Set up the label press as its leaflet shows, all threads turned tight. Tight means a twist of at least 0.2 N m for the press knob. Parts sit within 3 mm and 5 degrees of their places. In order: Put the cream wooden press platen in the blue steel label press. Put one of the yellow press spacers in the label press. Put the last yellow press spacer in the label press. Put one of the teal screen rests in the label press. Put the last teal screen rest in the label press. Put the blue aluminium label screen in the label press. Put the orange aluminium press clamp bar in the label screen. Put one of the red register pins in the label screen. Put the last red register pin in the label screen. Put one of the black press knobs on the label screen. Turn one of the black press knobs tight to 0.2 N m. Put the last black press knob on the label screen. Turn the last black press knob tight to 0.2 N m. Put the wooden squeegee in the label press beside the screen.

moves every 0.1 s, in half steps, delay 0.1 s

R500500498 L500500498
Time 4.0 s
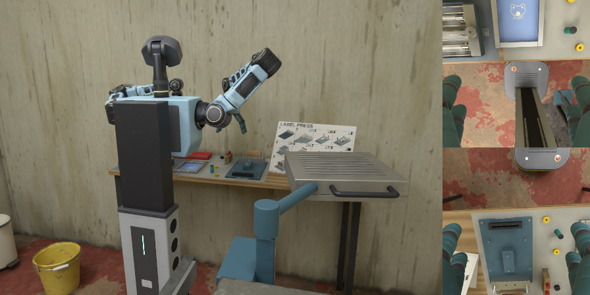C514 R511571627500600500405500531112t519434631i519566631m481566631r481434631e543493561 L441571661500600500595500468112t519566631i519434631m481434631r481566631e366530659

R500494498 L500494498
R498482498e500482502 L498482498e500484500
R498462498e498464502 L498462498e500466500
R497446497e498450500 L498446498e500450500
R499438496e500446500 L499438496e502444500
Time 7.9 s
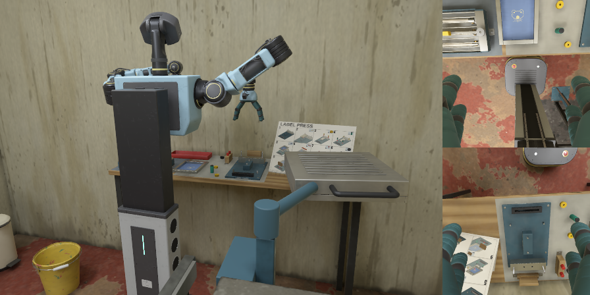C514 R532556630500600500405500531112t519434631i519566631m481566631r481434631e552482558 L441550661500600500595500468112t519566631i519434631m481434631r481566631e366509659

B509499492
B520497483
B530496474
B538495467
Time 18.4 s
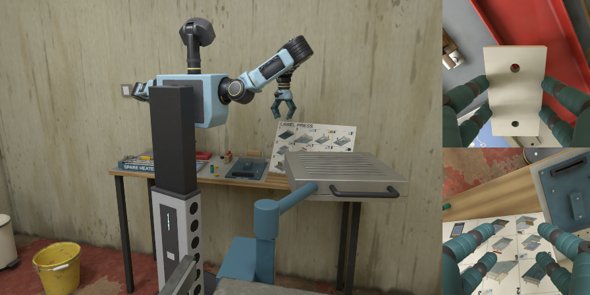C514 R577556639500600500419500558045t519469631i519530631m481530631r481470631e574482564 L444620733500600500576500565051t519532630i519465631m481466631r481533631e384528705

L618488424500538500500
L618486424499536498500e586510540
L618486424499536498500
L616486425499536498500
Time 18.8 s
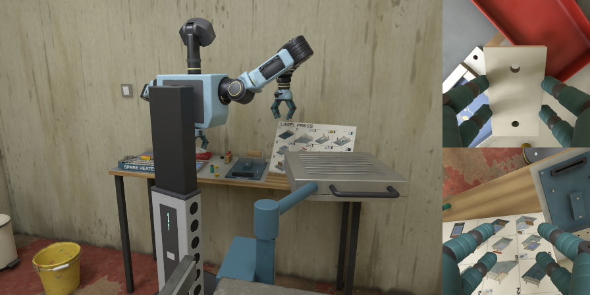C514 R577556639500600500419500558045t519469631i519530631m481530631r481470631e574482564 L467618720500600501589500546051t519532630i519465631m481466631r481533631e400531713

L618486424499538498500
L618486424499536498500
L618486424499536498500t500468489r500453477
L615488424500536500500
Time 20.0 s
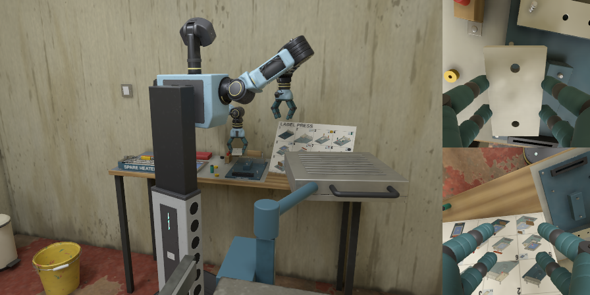C514 R577556639500600500419500558045t519469631i519530631m481530631r481470631e574482564 L524612685499600500599501486051t519532630i519465631m481466631r481533631e455536709

L562540459501520497500
L531550477
L508540493501504497500
L498524501
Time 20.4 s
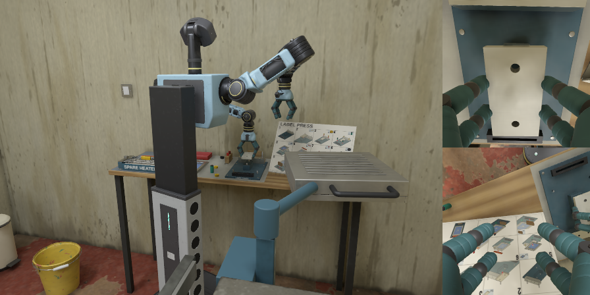C514 R577556638500600500419500558045t519469631i519530631m481530631r481470631e574482564 L537619676499600500596501473051t519532630i519465631m481466631r481533631e467540699

hold
hold
hold
hold
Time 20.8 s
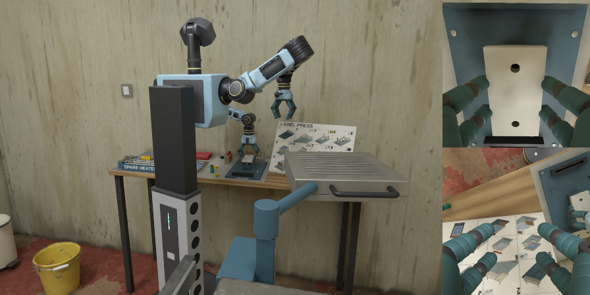C514 R577556639500600500419500558045t519469631i519530631m481530631r481470631e574482564 L537620677500600500596500473051t519532630i519465631m481466631r481533631e467541699

hold
L496498500
L492498502
hold
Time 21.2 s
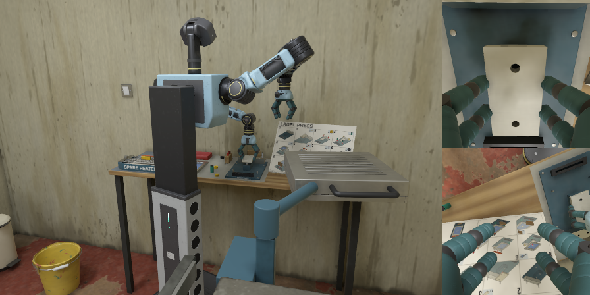C514 R577556638500600500419500558045t519469631i519530631m481530631r481470631e574482564 L537621677500600500596500473051t519532630i519465631m481466631r481533631e467541699

hold
L496500500
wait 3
L496502500498502501500
L496508500498502504500
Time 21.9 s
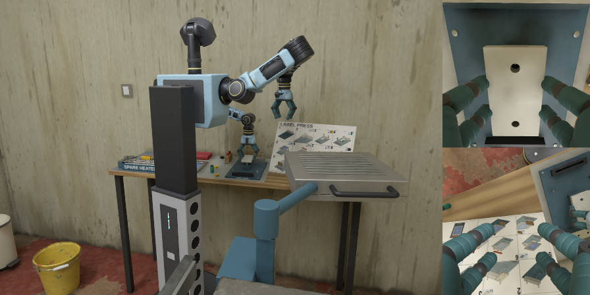C514 R577556638500600500419500558045t519469631i519530631m481530631r481470631e574482564 L536621677500600500596500473051t519532630i519465631m481466631r481533631e467541699

L497512499
L497512499
L497510499
L497508499
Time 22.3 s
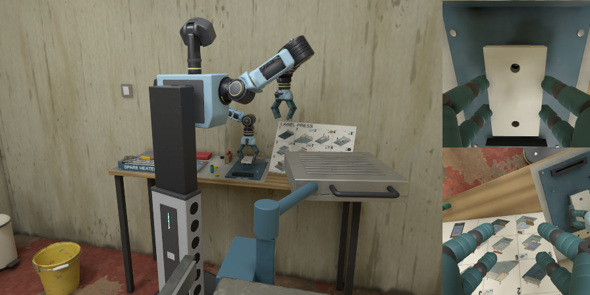C514 R577556638500600500419500558045t519469631i519530631m481530631r481470631e574482564 L536622677498600499596502472051t519532630i519465631m481466631r481533631e467542698

L497508499
L497508499
hold
hold
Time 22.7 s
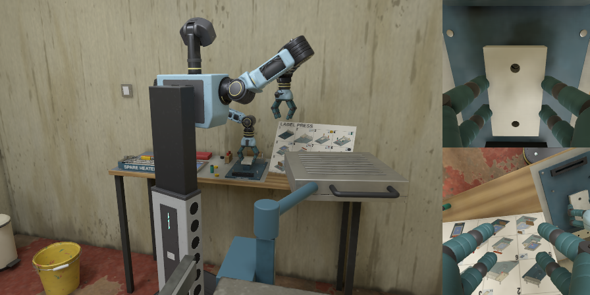C514 R577556638500600500419500558045t519469631i519530631m481530631r481470631e574482564 L536624677498600499596501472051t519532630i519465631m481466631r481533631e468543698

hold
hold
L496504500
L496510500
L497510499
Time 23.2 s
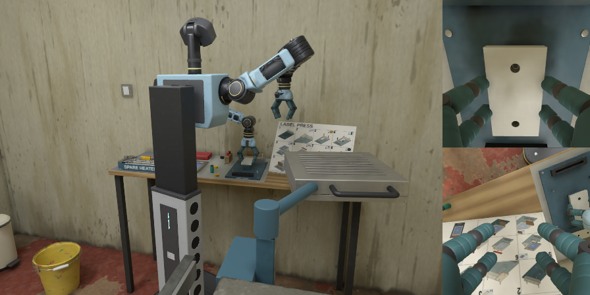C514 R577556638500600500419500558045t519469631i519530631m481530631r481470631e574482564 L536625677498600499596502472051t519532630i519465631m481466631r481533631e468543697

hold
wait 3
Lt500483497i500529492m500528492r500474493
Lt500501500i500501500m500501500r500501500
Lt500502500i500498500m500498500r500502500
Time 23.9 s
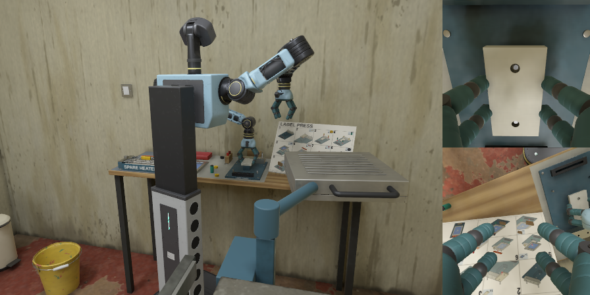C514 R577556638500600500419500558045t519469631i519530631m481530631r481470631e574482564 L536626677498600499596501472052t519533630i519465631m481465631r481533631e468544697

L497498499t500504500i500496500m500496500r500504500
L497476499t500505500i500496500m500496500r500505500
L493452500t500505501i500496500m500496500r500505500
L469434502t500503501i500499500m500498500r500503500
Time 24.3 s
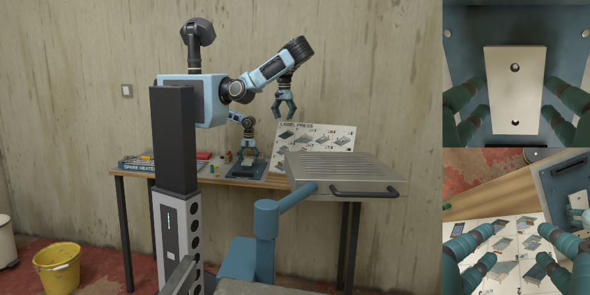C514 R577556639500600500419500558045t519469631i519530631m481530631r481470631e574482564 L536624677498600499596501472061t519538630i519461631m481461631r481538631e468543697

L439432506r500501500
L407452510
L384474512502500499500m500501500
L371494513
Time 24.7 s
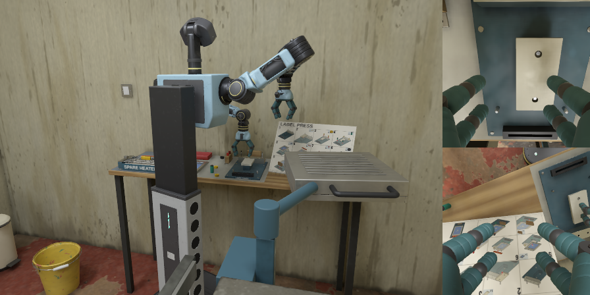C514 R577556638500600500419500558045t519469631i519530631m481530631r481470631e574482564 L526615678499600500596501472064t519540631i519460631m481460631r481540631e461538705

L365502514
L364506512500498500500
L365508514
L374518511
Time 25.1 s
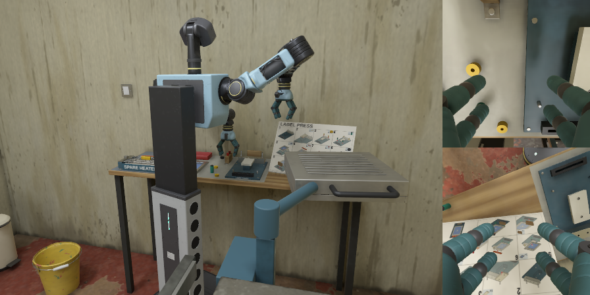C514 R577556639500600500419500558045t519469631i519530631m481530631r481470631e574482564 L505615681500600501596500472064t519540631i519460631m481461631r481540631e443535714

L389532509
L422546506
L458552504e478514499
L484540500
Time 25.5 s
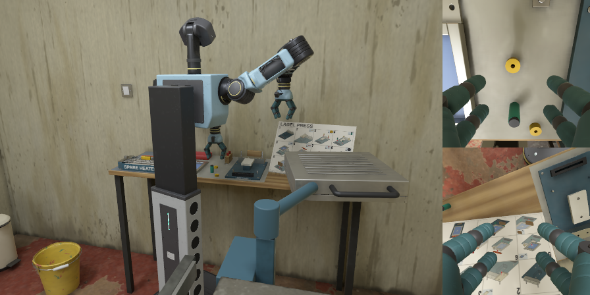C514 R577556639500600500419500558045t519469631i519530631m481530631r481470631e574482564 L489620682500600500596500473064t519540631i519460631m481461631r481540631e427536716

L496522500500500500500
hold
hold
hold
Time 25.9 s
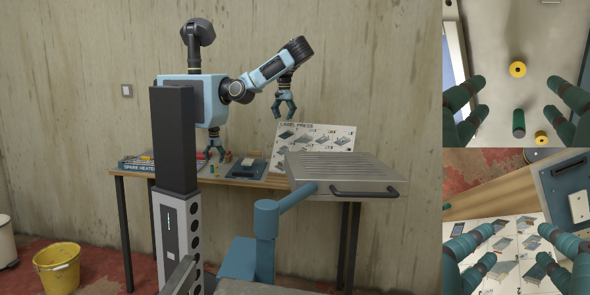C514 R577556639500600500419500558045t519469631i519530631m481530631r481470631e574482564 L488624682500600500596500473064t519540631i519460631m481461631r481540631e427537716

L499514498t500494500i500506500m500506500r500494500
L502528496t500488500i500512500m500512500r500488500
L502536496t500488500i500512500m500512500r500488500
L501534497t500495499i500508499m500508499r500492499
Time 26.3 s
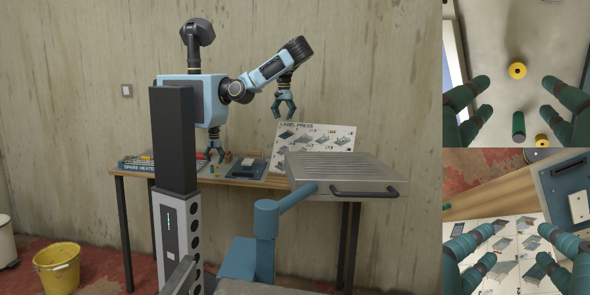C514 R577556639500600500419500558045t519469631i519530631m481530631r481470631e574482564 L488627682500600500596500473049t519532631i519467631m481467631r481533631e427538716

L499530498t500481494i500530490m500529490r500471490
L496528498t500492499i500511498m500511498r500489498
L497528499t500483495i500524491m500525491r500476491
L497526499t500509503i500487504m500487504r500513504
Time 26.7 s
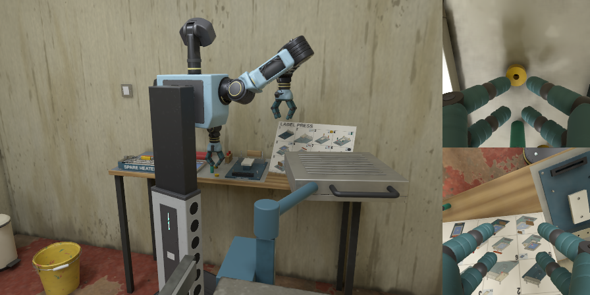C514 R577556639500600500419500558045t519469631i519530631m481530631r481470631e574482564 L488632682500600500596500473015t519518629i519487627m481487627r481514627e429541715

L497518499
Li500481506
Li500478507
Li500476507
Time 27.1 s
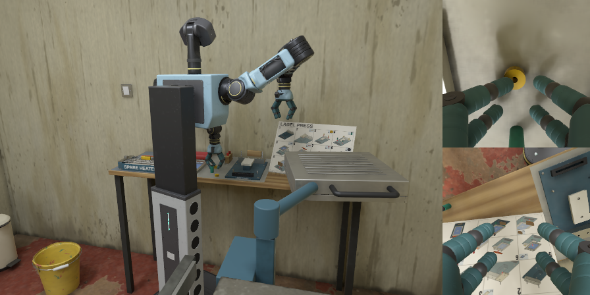C514 R577556638500600500419500558045t519469631i519530631m481530631r481470631e574482564 L489634682500600501596500472021t519526631i519489626m481475631r481525631e430542714

L494512501i500473507
Li500470507
Li500470506
Lt500497500i500480506m500502500r500498500
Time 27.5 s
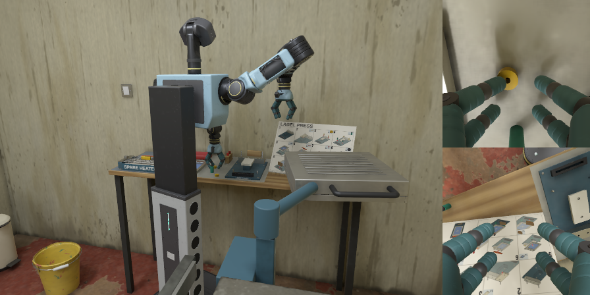C514 R577556638500600500419500558045t519469631i519530631m481530631r481470631e574482564 L488633682500600502596500472031t519527631i519480628m481474631r481526631e430542714

L494520501t500488500i500503504m500512500r500489500
L493520504t500488500i500511500r500489500
L492512502t500492500i500513499m500510500r500489500
Lt500495500i500514499r500495500
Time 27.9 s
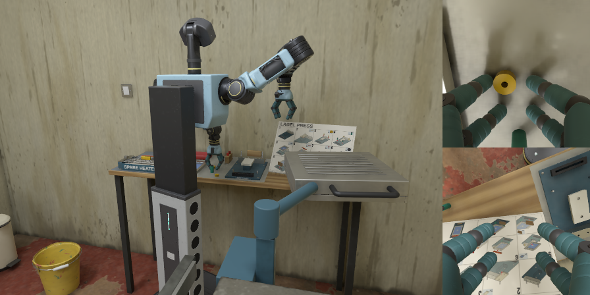C514 R577556638500600500419500558045t519469631i519530631m481530631r481470631e574482564 L488635682499600501596501473031t519516631i519469632m481484631r481517631e429543714

Li500514499r500496500
Li500514499
Li500514499r500498500
L498510501i500515499
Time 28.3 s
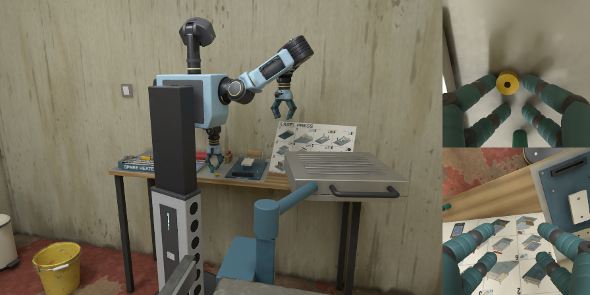C514 R577556638500600500419500558045t519469631i519530631m481530631r481470631e574482564 L487635682499600501596501473026t519514631i519472632m481487631r481514631e429543714

L498494501t500497499i500507498m500504499r500496499
L500470500t500482492i500530488m500526487r500475487
L519442510t500473485i500541477m500538475r500463475
L541420523t500480490i500530486m500524485r500476486
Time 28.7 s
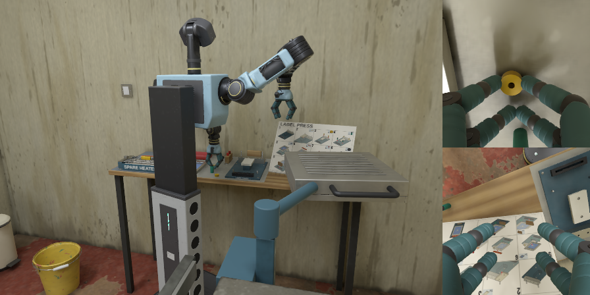C514 R577557639500600500419500558045t519469631i519530631m481530631r481470631e574482564 L488632683500600500596500473016t519511630i519479631m481495628r481505628e428541715

L564418534t500487494i500520492m500513493r500486493
L583424547t500493497i500513496m500506497r500494497
L597430555i500512496m500505497r500495497
L601436559t500494498i500511497m500505498r500495498e566470494
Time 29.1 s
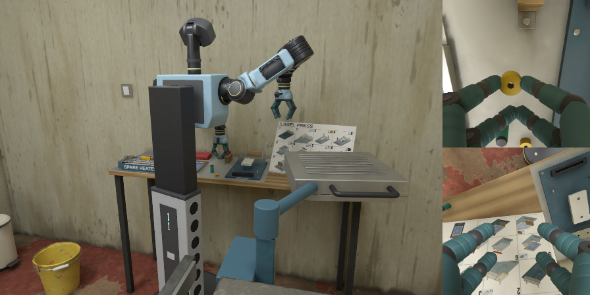C514 R577556638500600500419500558045t519469631i519530631m481530631r481470631e574482564 L498621689500600500596500473017t519511630i519478631m481494629r481506628e432537716

L603436558t500493497i500512496m500506497r500494497
L600436557t500492496i500514495m500508496r500492496
L596450553
L589472550i500515495
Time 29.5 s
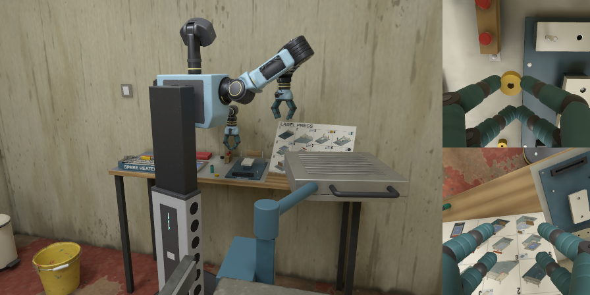C514 R577556639500600500419500558045t519469631i519530631m481530631r481470631e574482564 L516610699499600500596501473017t519511630i519478631m481494628r481506628e443532714

L566502538t500489495i500518493m500512494r500488494
L536530523t500487495i500522492m500515492r500485492
L512536509t500486494i500524491m500516491r500484491
L501526502i500523491
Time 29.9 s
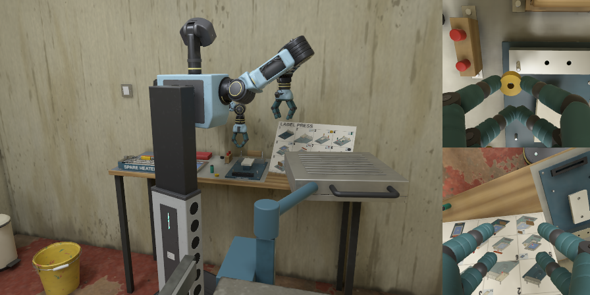C514 R577556638500600500419500558045t519469631i519530631m481530631r481470631e574482564 L526611705499600499596501473017t519511630i519478631m481495628r481506628e453533711

Lt500487494i500522492m500515492r500485492
Lt500488495i500521492m500514493r500486493
hold
Li500520493m500513493r500487494
Lt500489496i500519494m500512494r500488494
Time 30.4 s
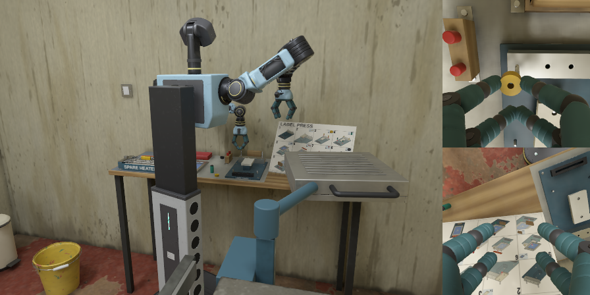C514 R577556638500600500419500558045t519469631i519530631m481530631r481470631e574482564 L527613705500600500596500473017t519511630i519478631m481495629r481506628e454534710

Lt500490496i500518494m500511494r500489494
L500504500i500517494m500510495r500490495
L507508500t500491497i500515495m500509496r500491496
L509512499501500502500i500514495m500508496r500492496
L506516499t500492497i500513496m500507497r500493497
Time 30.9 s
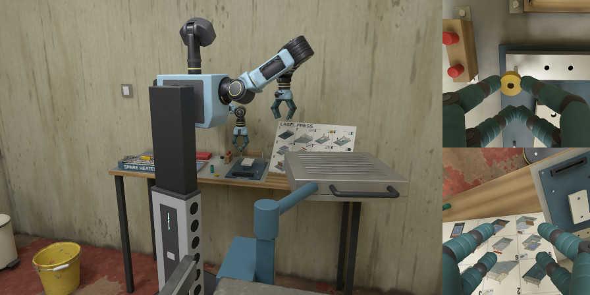C514 R577556638500600500419500558045t519469631i519530631m481530631r481470631e574482564 L527614705500600500596500473017t519511630i519478631m481494629r481506629e454535710

L502514499t500493497i500511496m500505497r500495497
L499512498t500494497i500510497m500504498r500496498
L497510499t500495498i500509498m500503499r500497499
L497508499i500510497m500504498
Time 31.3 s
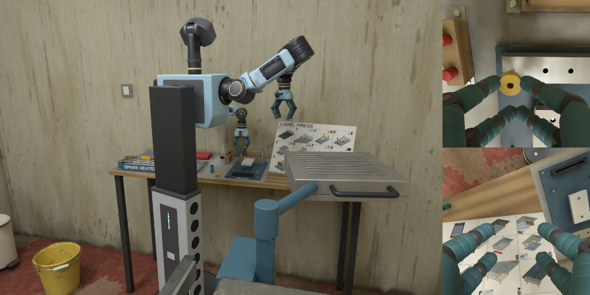C514 R577556638500600500419500558045t519469631i519530631m481530631r481470631e574482564 L528616705499600500596501473018t519511630i519477631m481494629r481506629e456536708

L497506499t500493497i500514496m500507497r500493497
hold
Lt500492497
hold
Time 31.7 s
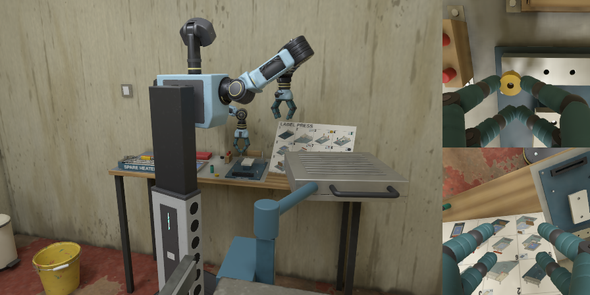C514 R577556638500600500419500558045t519469631i519530631m481530631r481470631e574482564 L529618705499600501596501473017t519511630i519477631m481494629r481506629e456537708

hold
L496512500
L496526500t500493497i500512496m500506497r500494497
L497538499
L497538499i500512497
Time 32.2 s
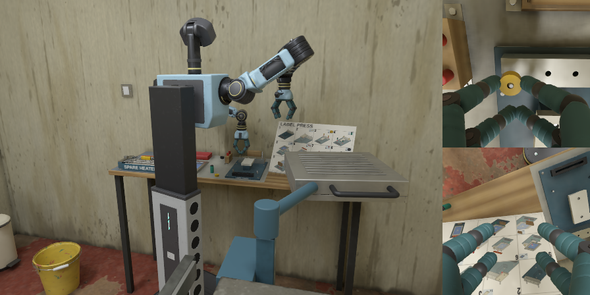C514 R577556638500600500419500558045t519469631i519530631m481530631r481470631e574482564 L528621705499600500596501473017t519511630i519477631m481494629r481506629e457539707

L497532499
L496524500i500513496m500507497
L497514499r500493497
hold
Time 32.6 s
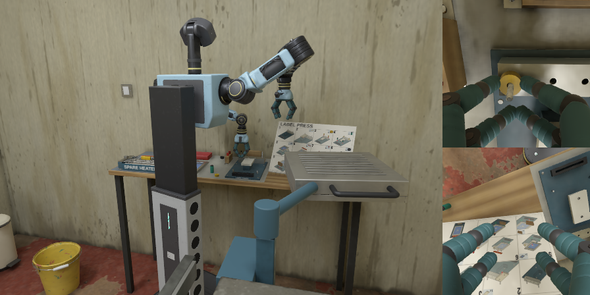C514 R577556638500600500419500558045t519469631i519530631m481530631r481470631e574482564 L529625705499600500596501473017t519510630i519477631m481494629r481506629e458541706

Lt500493497i500515495m500508496r500492496
Lt500492497i500517495m500509496r500491496
Li500518494m500510495r500490495
Lt500491497i500519494m500511495r500489495
Lt500495498i500510497m500506497r500494497
Lt500501500i500499500m500499500r500501500
Lt500502500i500498500m500498500r500502500
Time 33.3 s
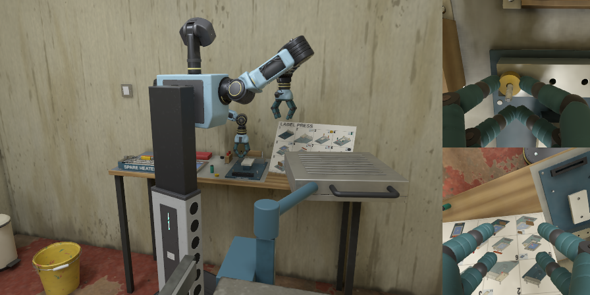C514 R577556638500600500419500558045t519469631i519530631m481530631r481470631e574482564 L529625705500600501596501473017t519510630i519477631m481494629r481506629e458541706

Lt500505500i500496500m500496500r500504500
L495490499t500511501i500493500m500489501r500511501
L495464499t500514502i500493500m500488502r500512502
L496432500t500512502i500498500m500489502r500511502
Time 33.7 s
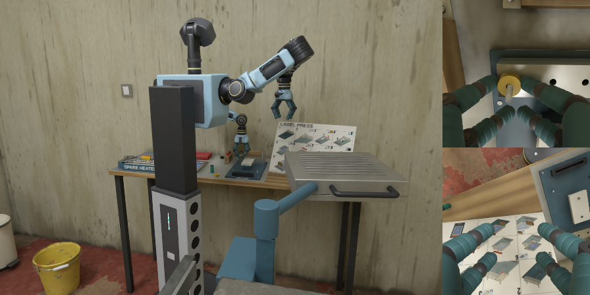C514 R577556638500600500419500558045t519469631i519530631m481530631r481470631e574482564 L528625705499600501596501473025t519514629i519472631m481489629r481511629e458541706

L497404499t500504501i500504500m500493501
L497398499i500508500
L497408499t500498500r500502500
L497434499498500501500i500505500
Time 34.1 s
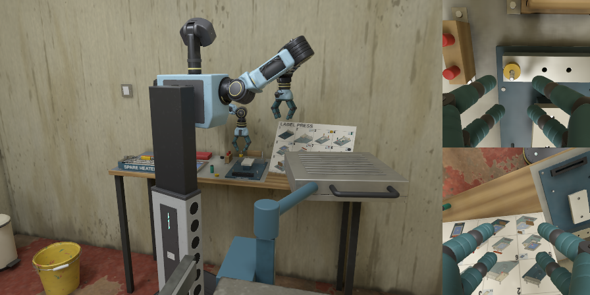C514 R577556638500600500419500558045t519469631i519530631m481530631r481470631e574482564 L528613705500600501596501473035t519524631i519472631m481479631r481521631e455535709

L497462499m500499500r500501500
hold
L497494499
hold
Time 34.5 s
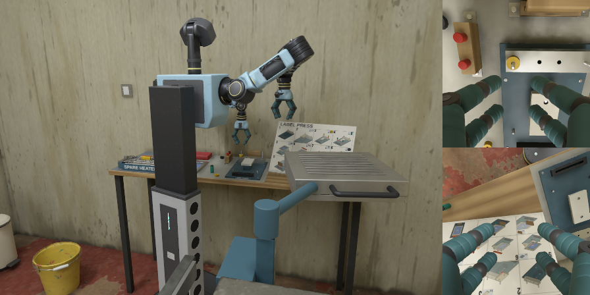C514 R577556638500600500419500558045t519469631i519530631m481530631r481470631e574482564 L528604705499600500596501473029t519522631i519477631m481478631r481522631e454531710

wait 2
R500500496
R508502491503498501500
R518506480505496504500
R529514470508492507500e507536457
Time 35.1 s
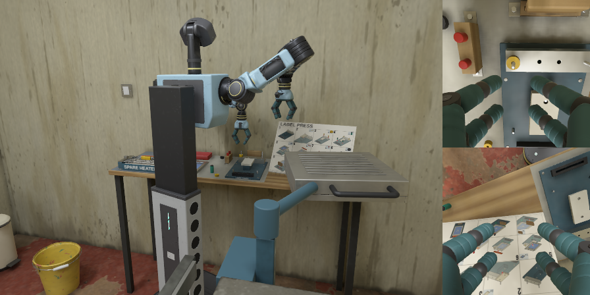C514 R578557638500600500419500558045t519469631i519530631m481530631r481470631e574483563 L528604705499600500596501473029t519522631i519477631m481477631r481522631e454531710

R534526459512488509500e509552444
R531540454514480513500e509570437
R522556457519472517500
R502574468523462519500e514616441
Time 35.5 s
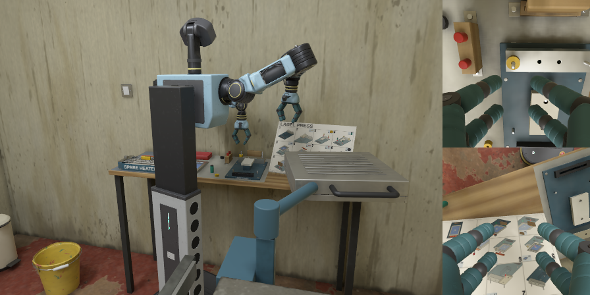C514 R584561632493599508414490551045t519469631i519530631m481530631r481470631e576495551 L528604705499600500596501473029t519522631i519477631m481477631r481522631e454531710

R475590489527448523500e517636458
R442602515532432523500e518654480
R403606547538416522500e518670508
R362598578544400520500e518678547
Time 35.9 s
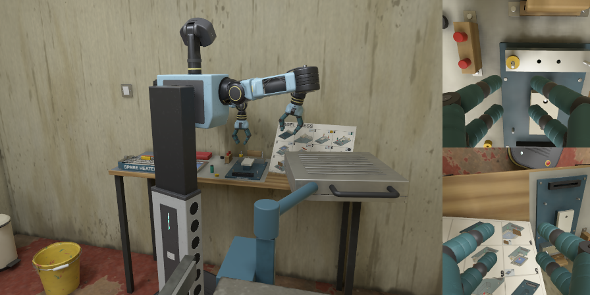C514 R581574630478596518407474526045t519469631i519530631m481530631r481470631e578512546 L528604705499600500596501473029t519522631i519477631m481477631r481522631e454531710

R323582605550382515500e519668588
R290560620555366507500e516650632
R265538618559354498500e510620665
R255518601561346490500e501586689
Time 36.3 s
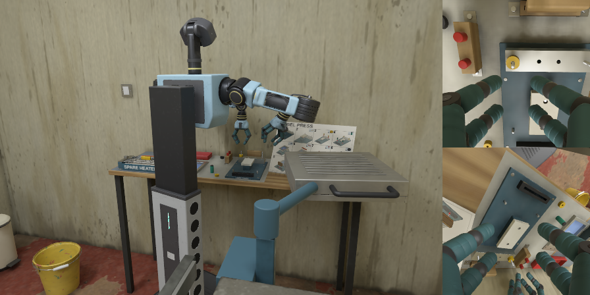C514 R556589645455587521415466459045t519469631i519530631m481530631r481470631e581540557 L529604705499600500596501473029t519522631i519477631m481477631r481522631e454531710

R255508573562340480500e492550701
R271506540562338471500e480514704
R300512510558340464500e468484696
R337520486550346459500e458460682
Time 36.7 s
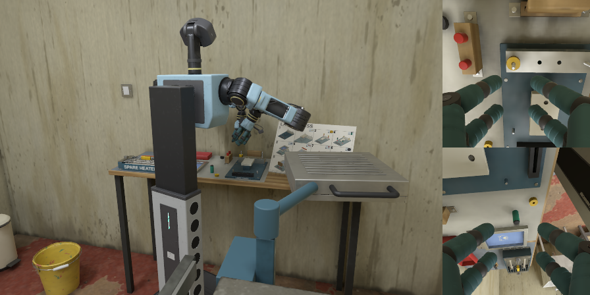C514 R516592659450586506482496402045t519469631i519530631m481530631r481470631e581552589 L528604705499600500596501473029t519522631i519477631m481477631r481522631e454531710

R377530472544356456500e450444661
R417538465536368454500e446434638
R449542465529384455500e445432613
R477540469523402459500e449438587
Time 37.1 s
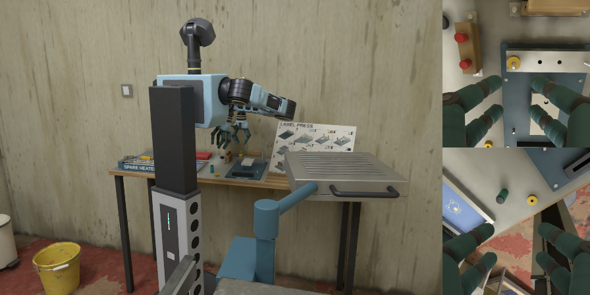C514 R493597656472596496563515424045t519469631i519530631m481530631r481470631e573544617 L528604705499600500596501473029t519522631i519477631m481477631r481522631e454531710

R493534476517422465500e458444566
R503524482512444472500e466460545
R505514488507464480500e478472529
hold
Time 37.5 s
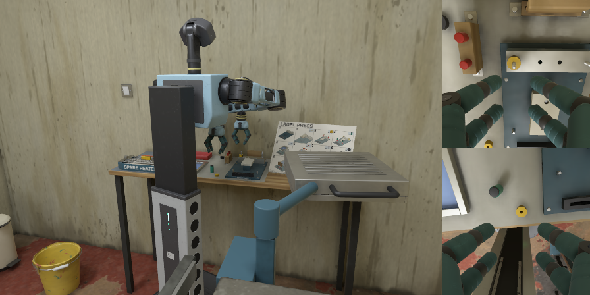C514 R491603652495600499594504465045t519469631i519530631m481530631r481470631e565535630 L528604705499600500596501473029t519522631i519477631m481477631r481522631e454531710

R501502497
hold
hold
hold
hold
